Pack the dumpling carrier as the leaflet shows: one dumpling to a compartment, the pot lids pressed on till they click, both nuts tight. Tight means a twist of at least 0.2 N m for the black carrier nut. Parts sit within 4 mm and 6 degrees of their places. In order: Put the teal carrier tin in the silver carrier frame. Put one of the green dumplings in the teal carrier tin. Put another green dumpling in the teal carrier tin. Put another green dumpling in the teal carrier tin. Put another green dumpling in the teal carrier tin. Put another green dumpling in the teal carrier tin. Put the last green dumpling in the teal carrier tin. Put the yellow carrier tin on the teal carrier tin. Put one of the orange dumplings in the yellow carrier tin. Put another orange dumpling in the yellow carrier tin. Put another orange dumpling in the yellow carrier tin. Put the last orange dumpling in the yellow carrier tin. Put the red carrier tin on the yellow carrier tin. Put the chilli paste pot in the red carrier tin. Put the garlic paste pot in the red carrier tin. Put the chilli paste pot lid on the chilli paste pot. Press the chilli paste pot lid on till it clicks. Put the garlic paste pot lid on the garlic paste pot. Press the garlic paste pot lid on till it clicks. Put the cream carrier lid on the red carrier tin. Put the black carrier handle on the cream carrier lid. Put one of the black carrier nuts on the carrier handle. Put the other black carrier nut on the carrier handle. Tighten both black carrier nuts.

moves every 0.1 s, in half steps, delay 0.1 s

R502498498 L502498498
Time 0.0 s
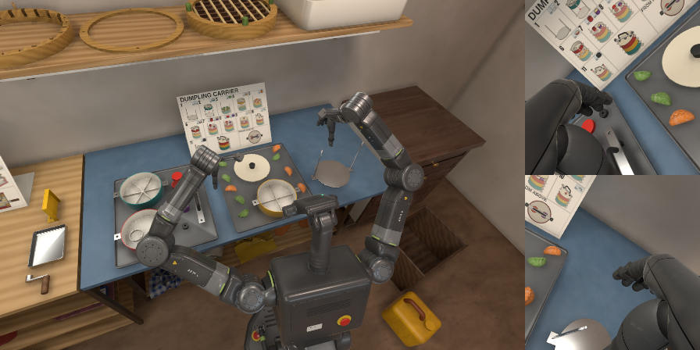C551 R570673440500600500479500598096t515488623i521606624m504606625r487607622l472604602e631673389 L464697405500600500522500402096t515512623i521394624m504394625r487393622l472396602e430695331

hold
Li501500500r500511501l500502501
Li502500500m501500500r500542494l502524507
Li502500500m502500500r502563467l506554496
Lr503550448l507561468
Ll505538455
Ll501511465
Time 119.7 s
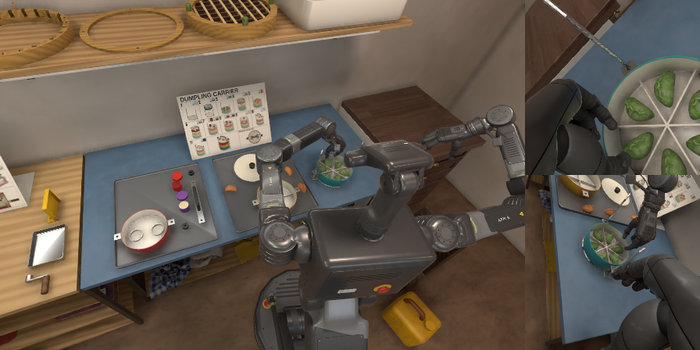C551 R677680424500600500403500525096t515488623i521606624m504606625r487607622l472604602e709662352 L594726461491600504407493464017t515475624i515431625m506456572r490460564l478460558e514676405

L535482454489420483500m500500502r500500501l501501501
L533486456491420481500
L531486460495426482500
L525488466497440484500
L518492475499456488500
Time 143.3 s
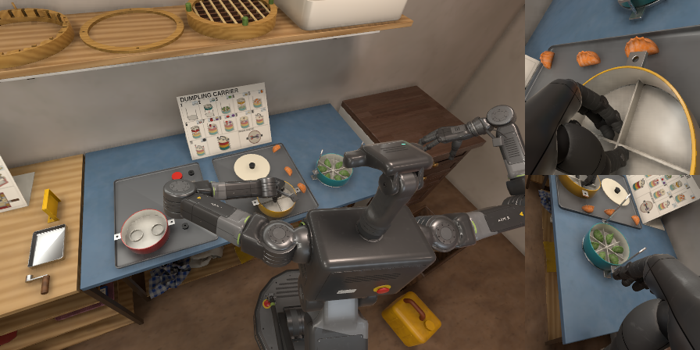C551 R677680424500600500403500525096t515488623i521606624m504606625r487607622l472604602e709662352 L528741410500600500460500408013t515468624i524441625m507440625r490460562l479460556e445673361

Lr500500497l500500498
Ll500500498
L498494500r500499497l500499498
L498478500
L498456500
L500428500r499499498l500499498
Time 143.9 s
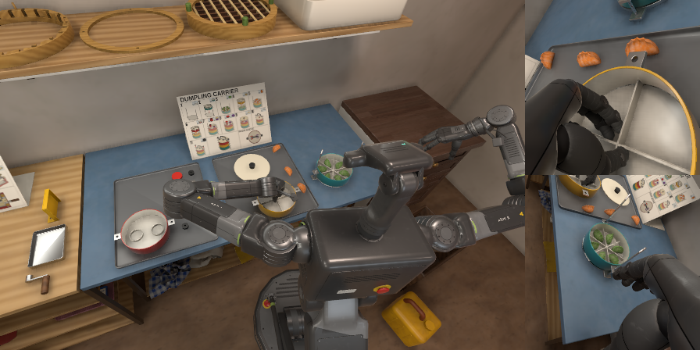C551 R677680424500600500403500525096t515488623i521606624m504606625r487607622l472604602e709662352 L528740410500600500460500408013t515468624i524441625m506440625r490459558l479460553e445673360

L500406500e495452492
L500388500e495442490
L500378500r500498499e499438490
L508376505
L519380511500502500500
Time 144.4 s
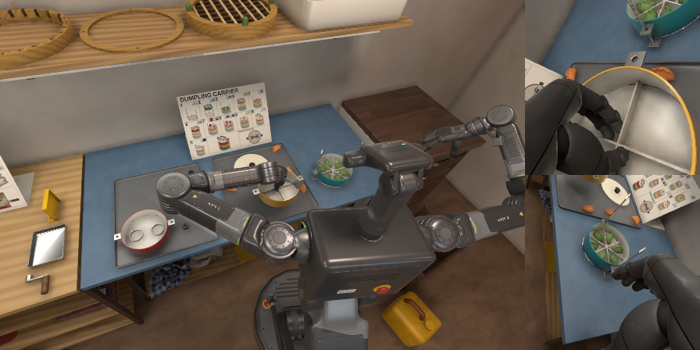C551 R677680424500600500403500525096t515488623i521606624m504606625r487607622l472604602e709662352 L528717410500600500460500408013t515468624i524441625m506440625r490458556l478459551e444662358

L544396527
L567414541500502500500
L588440555500502500500e575448592
L596460559500502500500e586454590
L604470562500504500500e592460587
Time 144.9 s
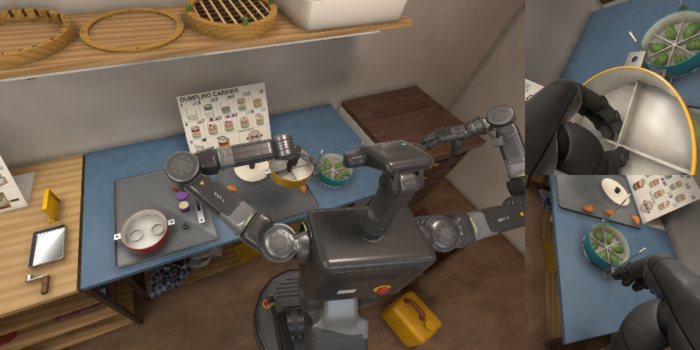C551 R677680424500600500403500525096t515488623i521606624m504606625r487607622l472604602e709662352 L540694417500600500459500409013t515468624i524441625m506440625r490457556l478459551e454649370

L602472560
L602476560502504500500
L602478560
L602476560504504498500e602486554
L602474562e607486546
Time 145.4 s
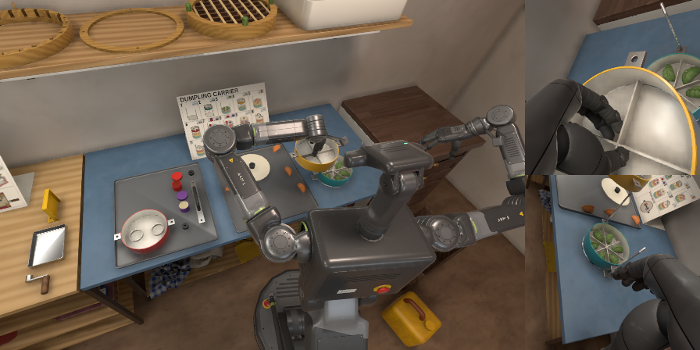C551 R677680424500600500403500525096t515488623i521606624m504606625r487607622l472604602e709662352 L565689433499600500456499410013t515468624i524441625m506440625r490457556l478459551e478642390

L600474561504502500500e608488538
L598480559504502500500e610494532
L594502557504504500500
L581528550
L552552534
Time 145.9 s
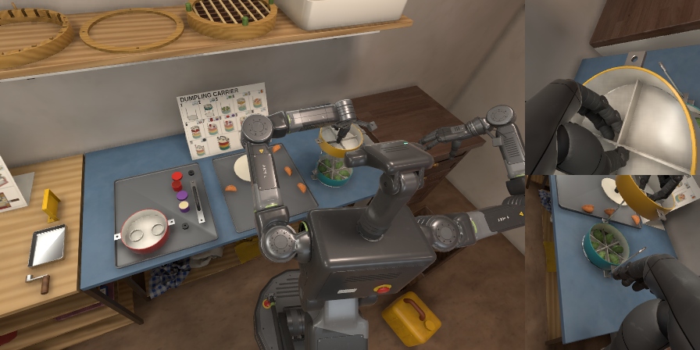C551 R677680424500600500403500525096t515488623i521606624m504606625r487607622l472604602e709663352 L591685448499600502454501411013t515468624i524441625m506440625r490457556l478459551e504640399

L519562515500500498500t501483495i499507498
L498546502498500496500
hold
hold
hold
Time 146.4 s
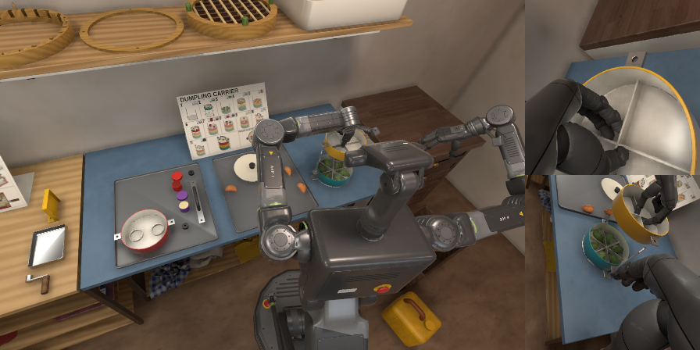C551 R676680424500600500403500525096t515488623i521606624m504606625r487607622l472604602e709663352 L597696452500600500453501412013t515468624i524440625m506440625r490457556l478459551e511647402

hold
hold
hold
L498500498504500502500
L498502496506502504500
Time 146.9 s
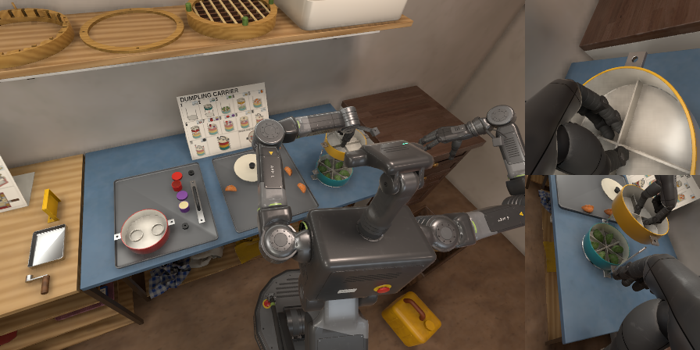C551 R677680424500600500403500525096t515488623i521606624m504606625r487607622l472604602e709663352 L598696452500600501453501412013t515468624i524440625m506440625r490457556l478459551e511647402

L500504496502502502500
L498504498496500500500
L498508500
L498508498
L498508498
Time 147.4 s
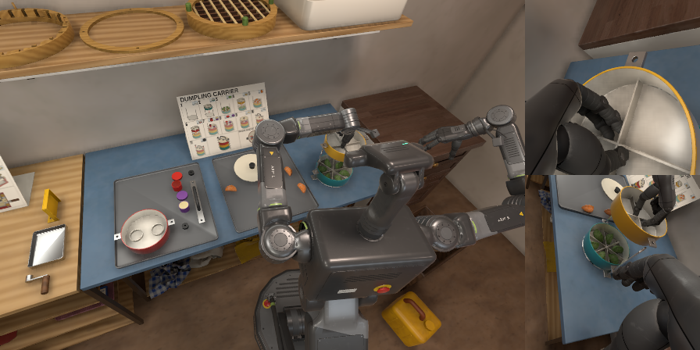C551 R677680424500600500403500525096t515488623i521606624m504606625r487607622l472604602e709663352 L598697452499600501453500412013t515468624i524440625m506440625r490457556l478459551e511648403

L498506496e506498500
L498508498e504500500
L498506498e502502500
L496508498e502508502
L496506498e500502500
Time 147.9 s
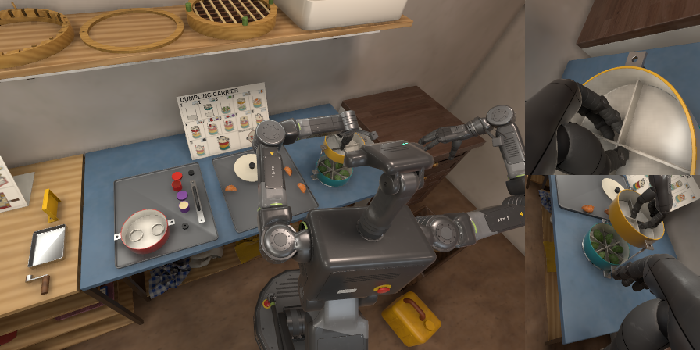C551 R677680424500600500403500525096t515488623i521606624m504606625r487607622l472604602e709663352 L598700452499600501453500412013t515468624i524440625m506440625r490457556l478459551e511649403

L498508498
L498506498
L498506498
L498506498
hold
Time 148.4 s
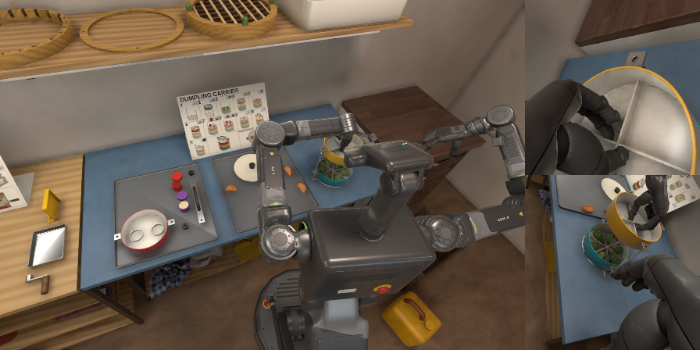C551 R677680424500600500403500525096t515488623i521606624m504606625r487607622l472604602e709663352 L598703452499600501453500412013t515468624i524440625m506440625r490457556l478459551e511649403

hold
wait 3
L498496496
hold
hold
hold
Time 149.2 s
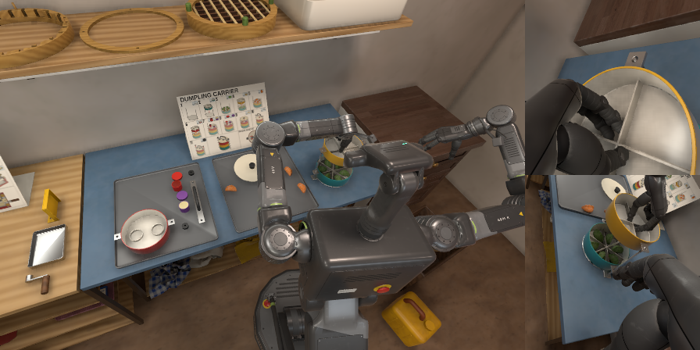C551 R677680424500600500403500525096t515488623i521606624m504606625r487607622l472604602e709663352 L598704452499600501453500412013t515468624i524440625m506440625r490457556l478459551e511650403

hold
L498500498
L498502498
L498506496
L498508496
L498510498
L496508498
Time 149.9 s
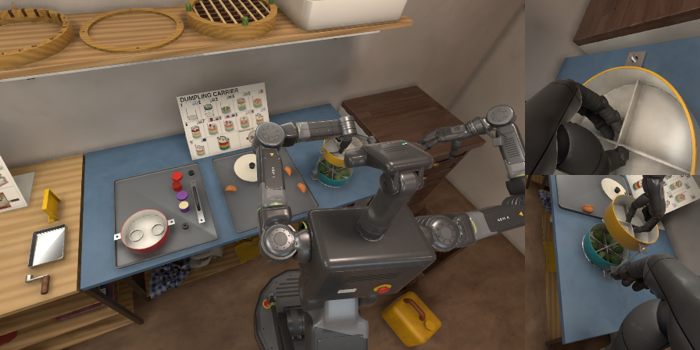C551 R677680424500600500403500525096t515488623i521606624m504606625r487607622l472604602e709663352 L598706452499600501453500412013t515468624i524440625m506440625r490457556l478459551e511651403

L498508498
L498506498
L498508498
L498506498
L498508496
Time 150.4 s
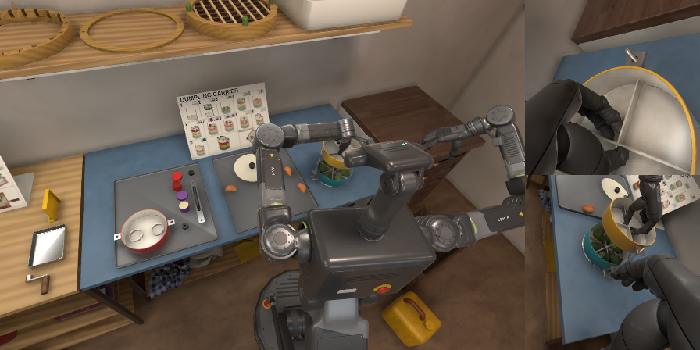C551 R677680424500600500403500525096t515488623i521606624m504606625r487607622l472604602e709663352 L598708452499600501453500412013t515468624i524440625m506440625r490457556l478459551e511652404

L498504498
L498502498
L498498498
hold
hold
L498498498502500500500
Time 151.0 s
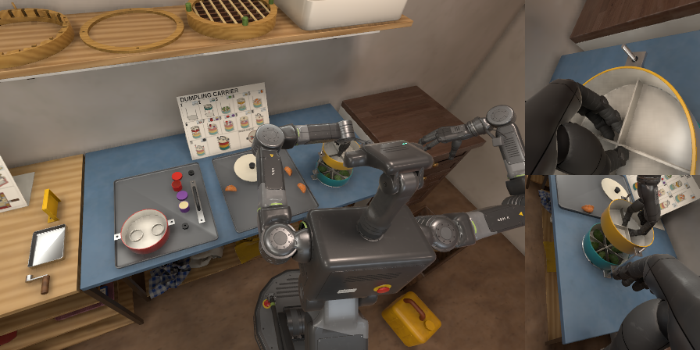C551 R677680424500600500403500525096t515488623i521606624m504606625r487607622l472604602e709663352 L598710452499600501453500412013t515468624i524440625m506440625r490457556l478459551e511653404

L498500498504502500500
L498502498
L496506498500500500500
L496508498496500500500
L498508498
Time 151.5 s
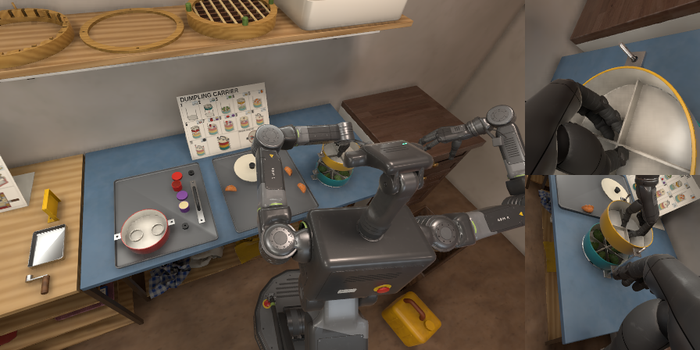C551 R677680424500600500403500525096t515488623i521606624m504606625r487607622l472604602e709663352 L598711452498600502452501412013t515468624i524440625m506440625r490457556l478459551e511654404

L500506498
L498508498
L498508498
L498508498
L498508498
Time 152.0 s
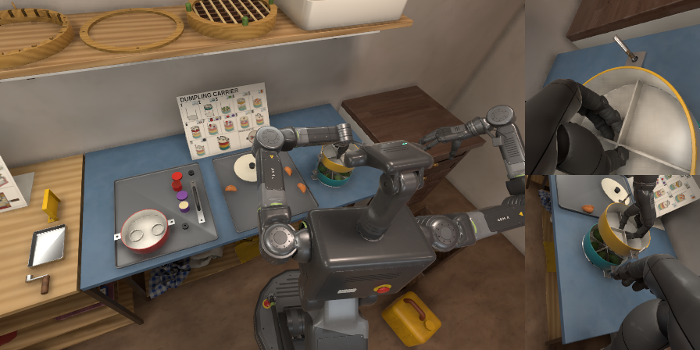C551 R677680424500600500403500525096t515488623i521606624m504606625r487607622l472604602e709663352 L598714452499600501452500412013t515468624i524440625m506440625r490457556l478459551e511656404

L498508498
L498508498
L498508498e506500500
L498508498e506502500
L498506498e504502500
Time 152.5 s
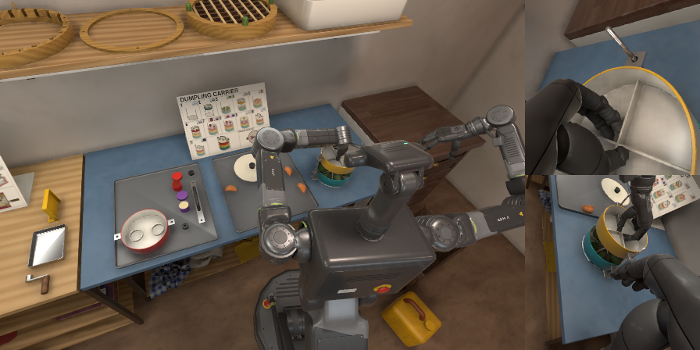C551 R677680424500600500403500525096t515488623i521606624m504606625r487607622l472604602e709663352 L598717452498600501452500412013t515468624i524440625m506440625r490457556l478459551e511657404

L498508496e502504500
L498508498
L498508498
L498508498
L498508498
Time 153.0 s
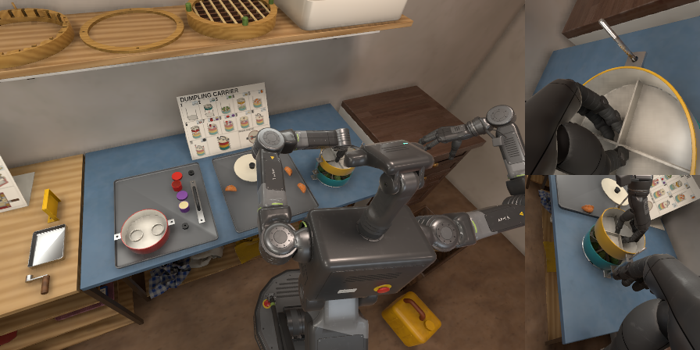C551 R677680424500600500403500525096t515488623i521606624m504606625r487607622l472604602e709662352 L598720452498600501452500412013t515468624i524440625m506440625r490457556l478459551e512658405

L498508498
L498508498
L498508498
L498508498
L498508498
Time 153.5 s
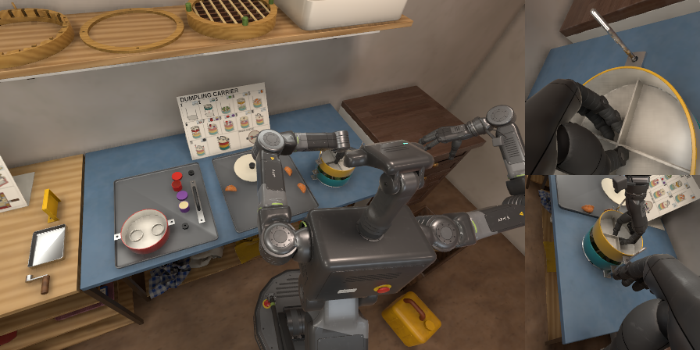C551 R677680424500600500403500525096t515488623i521606624m504606625r487607622l472604602e709662352 L598723452499600501452500412013t515468624i524440625m506440625r490457556l478459551e512660405

L498508498
L498508498
L498506496
hold
hold
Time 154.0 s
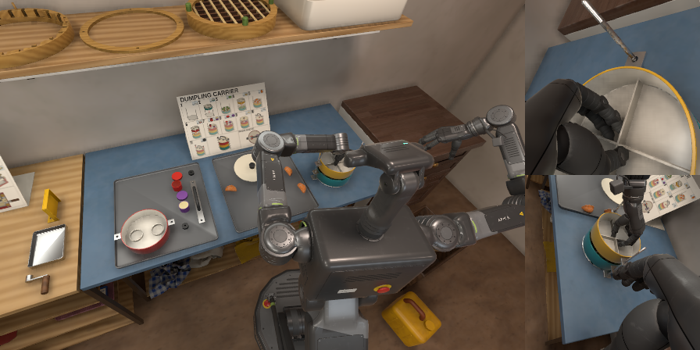C551 R677680424500600500403500525096t515488623i521606624m504606625r487607622l472604602e709662352 L598726452499600501452500412013t515468624i524440625m506440625r490457556l478459551e512662405

Lt500483494
hold
hold
L498498498502500498500
L498502498504500498500
L498504498502500498500
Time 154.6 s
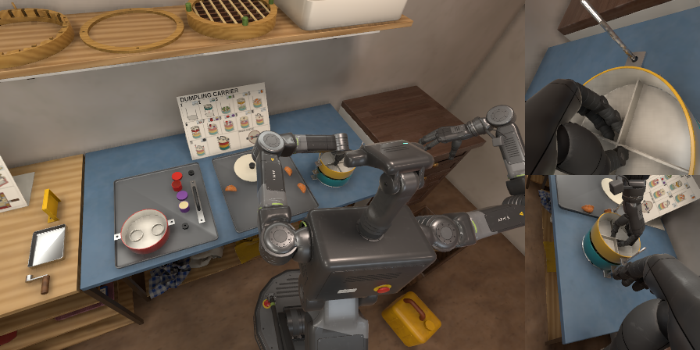C551 R677680424500600500403500525096t515488623i521606624m504606625r487607622l472604602e709662352 L598726452499600501452500412013t515468624i524440625m506440625r490457556l478459551e512662405

L496504500498500498500
L496504500
L498506498
L498506498
L498506498
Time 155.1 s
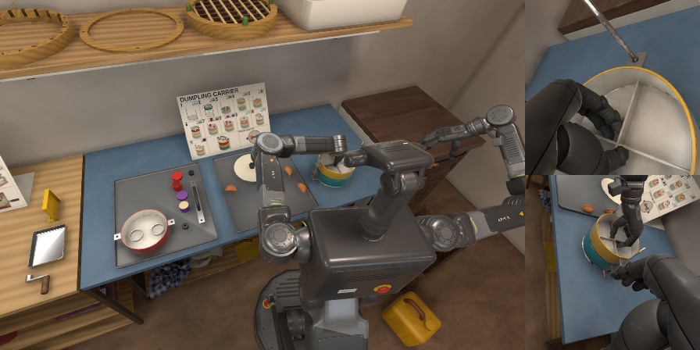C551 R677680424500600500403500525096t515488623i521606624m504606625r487607622l472604602e709662352 L597728452500600501452501412013t515468624i524440625m506440625r490457556l478459551e511663405

hold
hold
L498496498
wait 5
L498498498t500490497i499505499m500505498
Lt500498500i500501500m500501500
Lt500501500i500499500m500499500
Lt500501500i500498500m500498500
Lt500502500i500498500m500498500
Lt500502500i500497500m500497500
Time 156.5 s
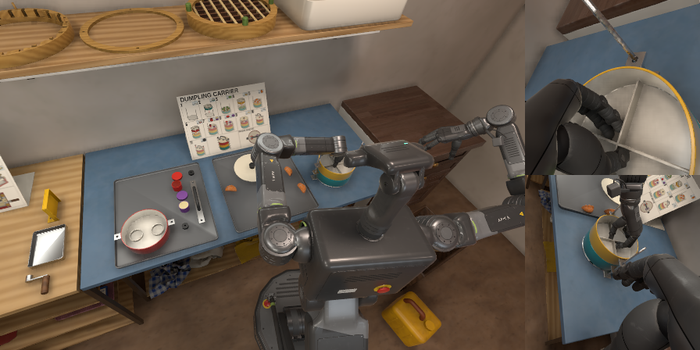C551 R677680424500600500403500525096t515488623i521606624m504606625r487607622l472604602e709662352 L597728452500600501452501412018t515470624i523438626m507438626r490457556l478459551e511664405

Lt500507500i500492500m500493500r500502502l500501501
Lr500501504l500501503
Lt500503500i500496500m500496500r500502507l501502506
Ll500500504
Lr500500504l500500502
Lr500500502l500500502
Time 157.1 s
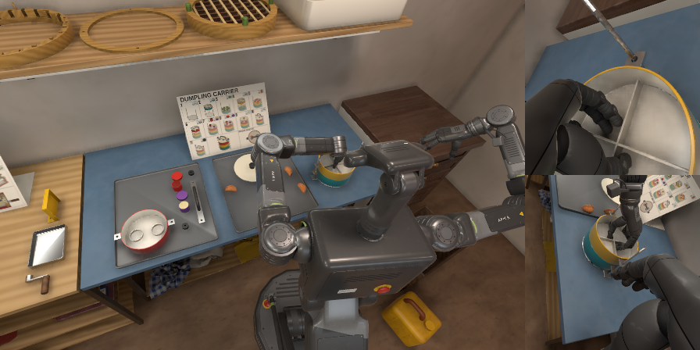C551 R677680424500600500403500525096t515488623i521606624m504606625r487607622l472604602e709662352 L597729452500600501452501412030t515476624i523431626m507431626r490459562l478460556e511664405

Lr500500502
hold
Lr500500502l500500502
L498496498r500501501
L498470498r500501501l501500501
L498436498
L498396498
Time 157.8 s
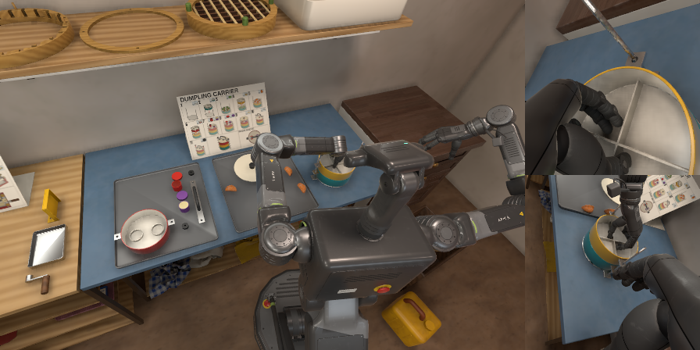C551 R677680424500600500403500525096t515488623i521606624m504606625r487607622l472604602e709662352 L597727452500600501452501412030t515475624i523431626m507431626r490460566l478460559e511663405

L498372498e503434492
L498358498e505426488
Re500500498 L498360498e507428484
L498378498e511442487
L498402498e515454489
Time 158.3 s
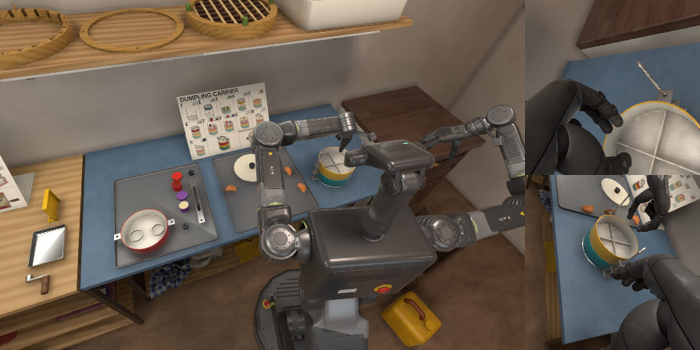C551 R677680424500600500403500525096t515488623i521606624m504606625r487607622l472604602e709662352 L597698452500600501452501412030t515475624i523431626m507431626r490460566l479460559e510648403

L500438498
L498470498
hold
hold
hold
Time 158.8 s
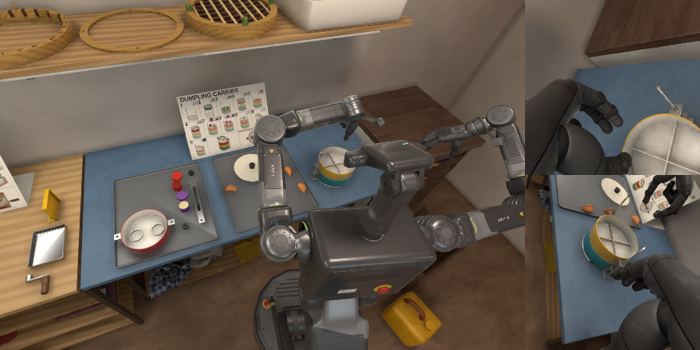C551 R677680424500600500403500525096t515488623i521606624m504606625r487607622l472604602e709662352 L598684452500600501452501412030t515475624i523431626m507431626r490460566l479460559e511642401

Li500499500
Lt499506501i499492501m499507495
Lt500519502i497479502m498521480
Lt500530500i494472500m499524463
Lt500529497i493474496m502516458
Lt500519497i495484496m501505471
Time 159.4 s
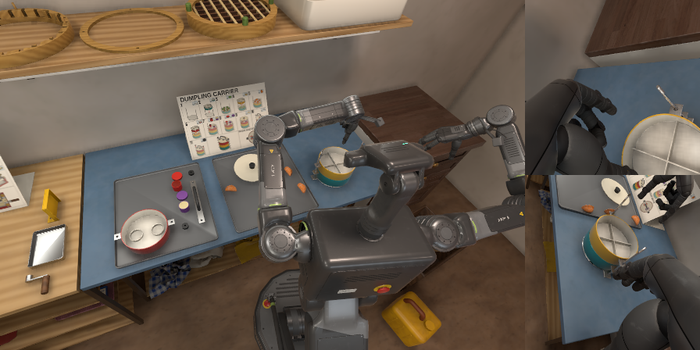C551 R677680424500600500403500525096t515488623i521606624m504606625r487607622l472604602e709662352 L597684452500600501452501412054t515499626i519405627m505455595r490460566l479460559e511642401

Lm500500488
Lm500500496
hold
L488502497500502500500t500496501i499505501
L464510499500510502500t500491501i499511501
L432522501502518502500t500486501i500512501
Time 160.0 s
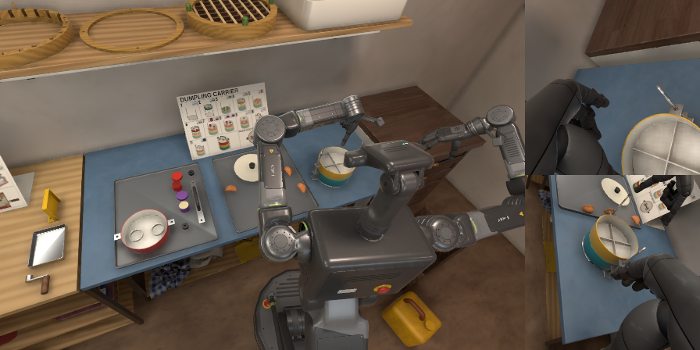C551 R677680424500600500403500525096t515488623i521606624m504606625r487607622l472604602e709662352 L597685452500600501452501412070t515511623i515397624m506457575r490460566l479460559e511642401

L400532503502526504500t500487500i500509499
L379538503504530504500t500488500i500509500e391536482
L371542503504534504500t500488500i500512500e390542474
L372542501504534504500t500487500i500512500e394542466
L372544501504534504500t500498500i500501500e401546461
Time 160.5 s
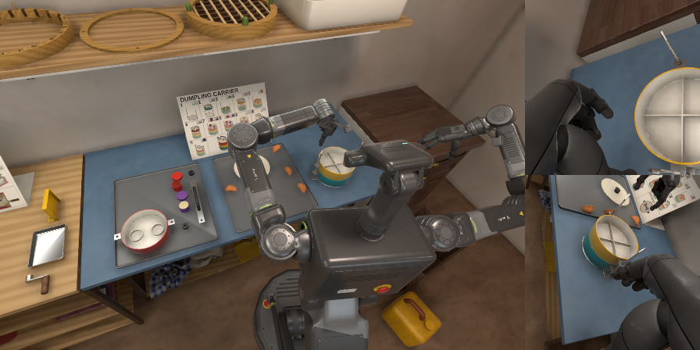C551 R676680424500600500403500525096t515488623i521606624m504606625r487607622l472604602e709662352 L574693453497600504434501425040t515491624i515415626m506457574r490460566l479460559e488650398

L378548501504532504500t501492499i501505499m500500498r500500499l500500499
L383564503504532504500t500499500i500504500m500499500r500499500l500501500
L400582503504528504500t500497500i500504500m500500501r500500501
L430602501504518502500t500497500i500504500m500500501r499500500
L460606499502510502500t500500501i500501500r500501500e479552484
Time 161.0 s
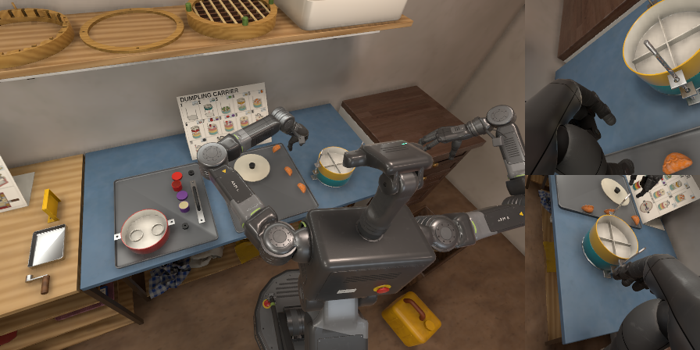C551 R677680424500600500403500525096t515488623i521606624m504606625r487607622l472604602e709662352 L545707454495600508417500445028t515483624i515424625m506456574r490460566l479461559e467663388

L484594499t500500501r500500499e492540493
L494564500500502500500t500501500i500499500r501500500e502526500
L498534498
hold
Lr499500500
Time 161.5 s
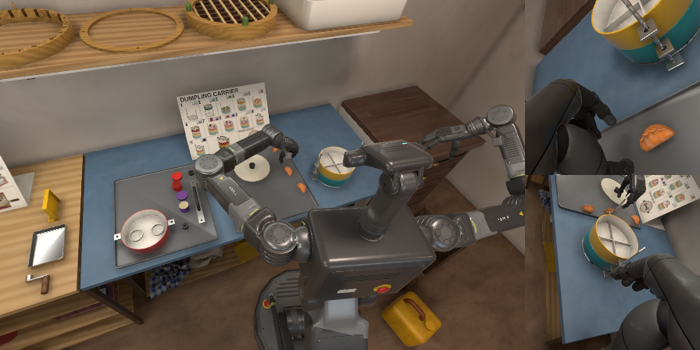C551 R677680424500600500403500525096t515488623i521606624m504606625r487607622l472604602e709662352 L540727454495600509414500449027t515482625i515425625m506457574r491460566l479461559e465672386

hold
L500498498
L509514493
L519534483
L522554480
